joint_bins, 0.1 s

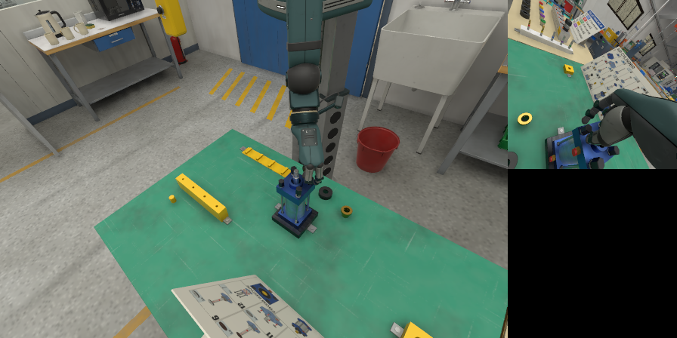R joints -61 63 101 -21 0, 319 505 182, 0 0 -100, 48 88 0, 0, tips 3 36 125, 27 57 125, 6 45 71. Torso joints 937. Base. Camera 581 817 645, -24 -65 -72, -89 45 -11

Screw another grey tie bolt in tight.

128 128 128 128 128 0 130 129 128 127 127 128 128 128 128 128 128 128 128
